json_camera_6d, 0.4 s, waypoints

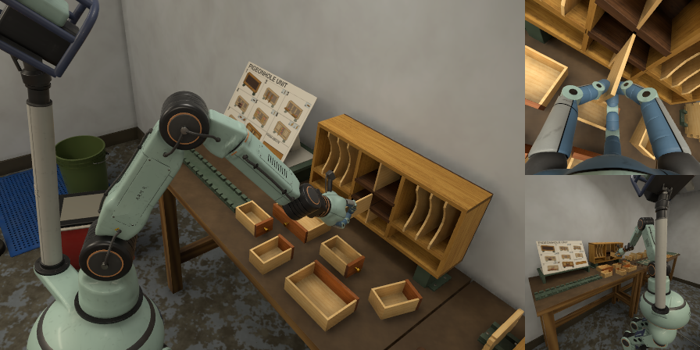R 249 108 1209, 61 17 77, 64 47 -61, 2, tips 0 -12 147, 5 4 146, -7 4 145. Base. Camera 943, 6 -82 -57
{"arm": {"position": [0.249, 0.108, 1.209], "rotation": [0.468, -0.864, -0.185, 0.635, 0.474, -0.610], "gripper": 0.002, "thumb": [0.000, -0.012, 0.147], "index": [0.005, 0.004, 0.146], "middle": [-0.007, 0.004, 0.145]}, "base": [0.000, 0.000, 0.000]}

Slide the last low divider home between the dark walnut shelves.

{"arm": {"position": [0.260, 0.104, 1.215], "rotation": [0.467, -0.864, -0.186, 0.635, 0.474, -0.610], "gripper": 0.005, "thumb": [0.000, 0.008, 0.136], "index": [-0.004, -0.012, 0.137], "middle": [0.001, -0.011, 0.136]}, "base": [0.000, 0.000, 0.000]}
